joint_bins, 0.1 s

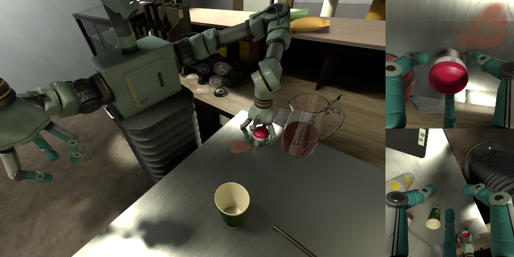R joints 142 57 -106 103 -112 142 42, 379 -331 1239, 0 1 -100, -65 76 0, 47, tips 0 -32 147, 27 16 146, -27 16 146. L joints 112 47 -121 116 -107 84 -90, 444 242 951, 0 0 -100, -64 -77 0, 76, tips 0 46 147, 40 -23 147, -40 -23 147. Torso joints 367. Camera 769 -218 1519, -65 35 -68, 59 79 -15

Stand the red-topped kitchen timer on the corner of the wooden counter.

128 128 128 128 128 128 128 86 128 128 128 128 128 128 128 128 128 128 128 128 128 128 128 128 137 128 128 128 128 128 128 128 128 128 128
